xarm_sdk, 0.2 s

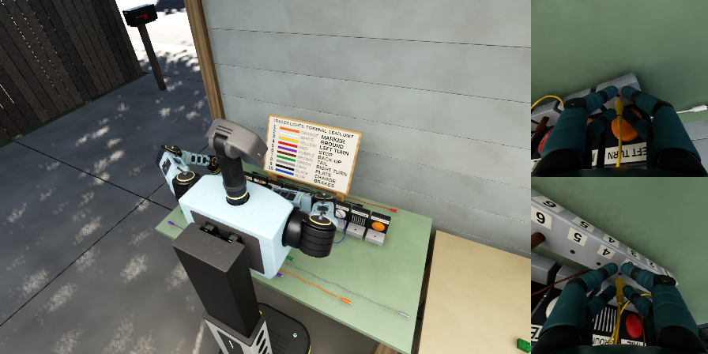R 419 142 67, 29 15 -95, -55 84 -4, 4, tips 19 -10 131, 19 10 131, -19 11 131, -19 -11 131. L 507 473 69, 31 -11 -95, 40 92 2, 4, tips 19 10 131, 19 -10 131, -19 -11 131, -19 11 131. Base. Camera -378 -390 1154, 62 42 -66, 49 -87 -9
right.set_servo_cartesian([419.2, 142.3, 66.6, -177.8, 18.7, -146.2])
right.set_gripper_position(27)
right.move_thumb(18.6, -9.8, 131.3)
right.move_index(18.6, 9.9, 130.8)
right.move_middle(-18.6, 11.2, 131.4)
right.move_ring(-18.6, -11.4, 131.5)
left.set_servo_cartesian([506.7, 472.6, 69.1, 178.5, 18.9, 155.8])
left.set_gripper_position(28)
left.move_thumb(18.6, 9.9, 131.0)
left.move_index(18.6, -9.9, 131.1)
left.move_middle(-18.6, -11.3, 131.4)
left.move_ring(-18.6, 11.3, 131.4)
base.move(0.0, 0.0, 0.0)

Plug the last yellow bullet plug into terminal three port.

right.set_gripper_position(28)
right.move_thumb(18.6, -10.5, 131.1)
right.move_index(18.6, 9.7, 130.5)
right.move_middle(-18.6, -15.8, 116.4)
right.move_ring(-18.6, 16.6, 115.5)
left.set_servo_cartesian([507.2, 472.0, 64.7, 178.5, 18.9, 155.8])
left.move_thumb(18.6, 10.5, 131.7)
left.move_index(18.6, -10.5, 131.1)
left.move_middle(-18.6, 16.7, 115.5)
left.move_ring(-18.6, -14.7, 117.4)
base.move(0.1, -0.1, 0.0)
